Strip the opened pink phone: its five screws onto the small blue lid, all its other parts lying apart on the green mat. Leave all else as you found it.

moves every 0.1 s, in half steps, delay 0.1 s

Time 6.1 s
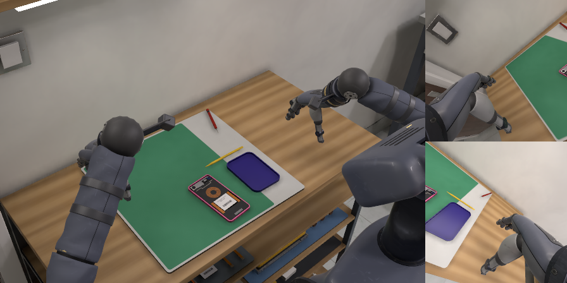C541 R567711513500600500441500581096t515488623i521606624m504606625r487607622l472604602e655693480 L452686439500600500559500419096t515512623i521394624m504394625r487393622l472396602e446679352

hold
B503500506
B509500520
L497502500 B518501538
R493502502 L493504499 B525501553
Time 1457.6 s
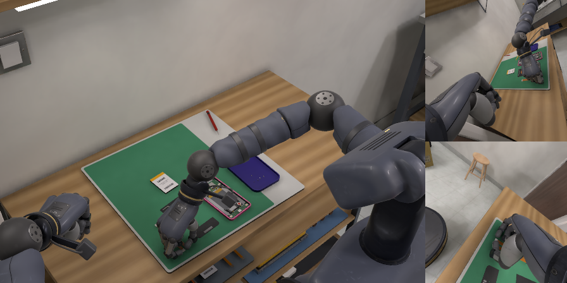C541 R489744435511599496428505431001t517535606i518559608m506543574r490540566l479539559e570675484 L441695411508596528476529407000t521456580i517452625m506456574r490460566l478461560e453679304

Ri500495500
Rt500498500i500499499
Rt500501498i500497497m500500499r500500499l500500499
Rt501502498i501496497m500500497r500500497l500500497
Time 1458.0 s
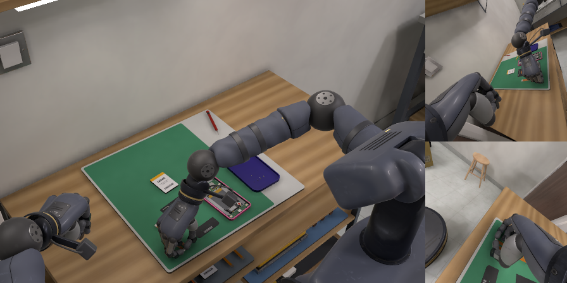C541 R489744435511599496428505431000t517537607i518556609m506543574r490540566l479539559e570675484 L442695411508596528476529407000t521456580i517452625m506456574r490460566l478461560e453679304

hold
Rm500500497r500500497
Rm500500497r500500497l501501498
Rm500500497r500500497l501501498
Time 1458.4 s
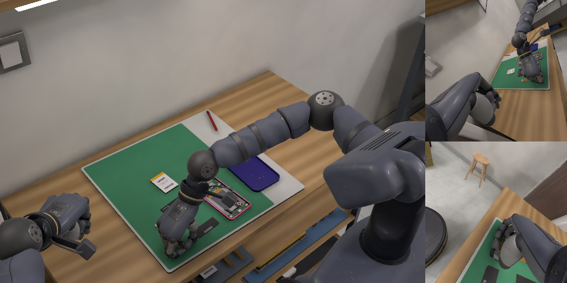C541 R489744435511599496428505431000t518536606i519556607m506543571r490540563l479539556e570675484 L441695411508596528476529407000t521456580i517452625m506456574r490460566l478461560e453679304

hold
Rm500500497r500500497l500500498
hold
hold
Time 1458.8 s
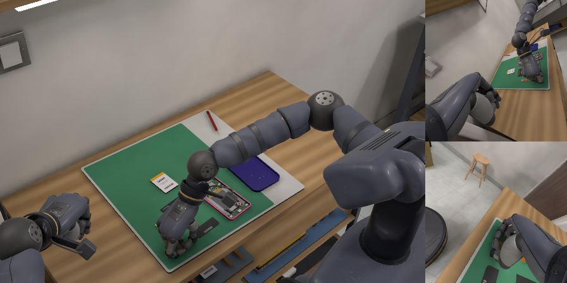C541 R489744435511599496428505431000t518536606i519556608m507543567r490540560l479540554e570675484 L441695411508596528476529407000t521456580i517452625m506456574r490460566l478461560e453679304

R500500500m500501498r500501499l500501499
R500498500
R500496500
R498496499r499501499
R494496495500498500500
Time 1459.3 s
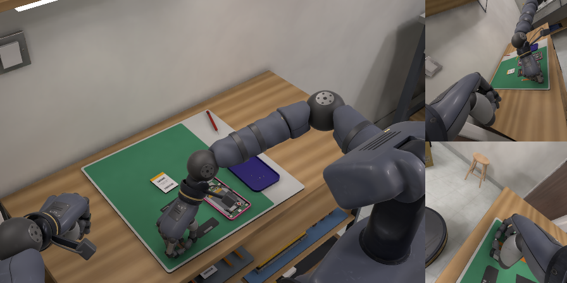C541 R488744435511599496428505431000t518536606i519556607m507544565r490541558l479541552e570675484 L441695411508596528476529407000t521456580i517452625m506456574r490460566l478461560e453679304

R492496491500496500500
R489498488500496500500
R486500486499496502500
R486500486499496502500t500504498i500497499r500501499
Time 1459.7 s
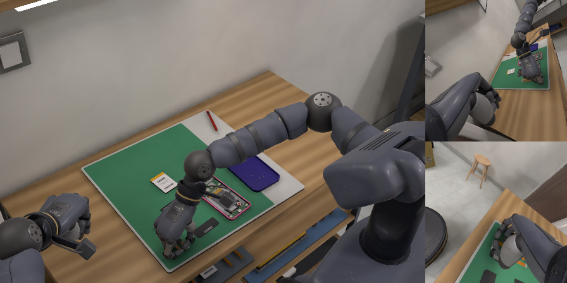C541 R487743433511599497430505429000t518536606i519556607m507544564r490542558l478541552e568675483 L441695411508596528476529407000t521456580i517452625m506456574r490460566l478461560e453679304

R489502488500496500500
R492504494
R495504496
R498502499
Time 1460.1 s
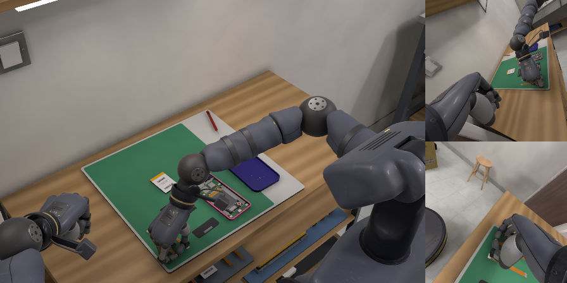C541 R484744431511599496432505427000t517536606i519556608m507544564r490542557l478541552e565677481 L441695411508596528476529407000t521456580i517452625m506456574r490460566l478461560e453679304

hold
hold
Rt500502499i500498499
Rt501500500i500499500
Rt500498500i500502500
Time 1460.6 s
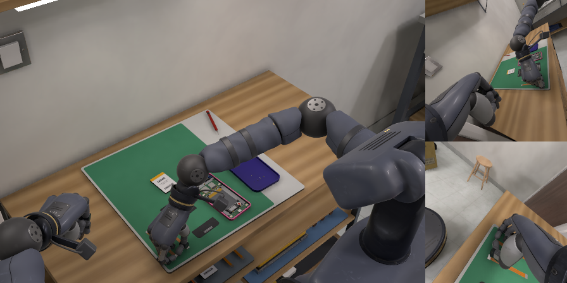C541 R484744430511599496432505427000t517536606i519556608m507544564r490542557l478541552e564677480 L441695411508596528476529407000t521456580i517452625m506456574r490460566l478461560e453679304

Rt500497501i500503500
Rt500497500i500504500m500500501r500500501l500500501
Rt500499500m500499505r500499504l500498503
Rm500499507l500499503
